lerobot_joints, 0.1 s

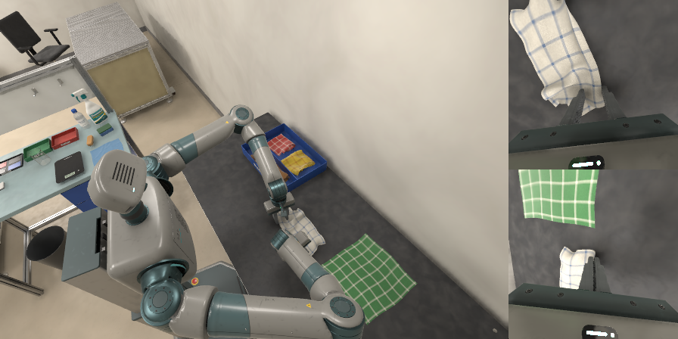R joints 87 30 -120 124 44 -68 9, 539 -105 25, 39 7 -92, -90 -16 -39, 2. L joints 90 24 -118 111 77 -64 1, 514 87 14, 2 0 -100, -100 0 -2, 41. Torso joints 751. Base. Camera 320 -497 1150, 12 63 -77, 93 -35 -13
{"right_j1.pos": 87.4, "right_j2.pos": 29.8, "right_j3.pos": -119.9, "right_j4.pos": 124.2, "right_j5.pos": 43.8, "right_j6.pos": -67.6, "right_j7.pos": 9.3, "right_grip.pos": 2, "left_j1.pos": 89.7, "left_j2.pos": 23.9, "left_j3.pos": -118.2, "left_j4.pos": 111.2, "left_j5.pos": 77.4, "left_j6.pos": -64.0, "left_j7.pos": 0.8, "left_grip.pos": 32, "t1.pos": 750.7, "forward.pos": 0.0, "left.pos": 0.0, "turn_left.pos": 0.0}

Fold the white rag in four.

{"right_j1.pos": 87.4, "right_j2.pos": 29.7, "right_j3.pos": -119.9, "right_j4.pos": 124.3, "right_j5.pos": 43.7, "right_j6.pos": -67.7, "right_j7.pos": 9.5, "right_grip.pos": 0, "left_j1.pos": 89.4, "left_j2.pos": 24.1, "left_j3.pos": -118.2, "left_j4.pos": 111.6, "left_j5.pos": 77.6, "left_j6.pos": -63.8, "left_j7.pos": 0.8, "left_grip.pos": 28, "t1.pos": 750.5, "forward.pos": 0.0, "left.pos": 0.0, "turn_left.pos": 0.0}
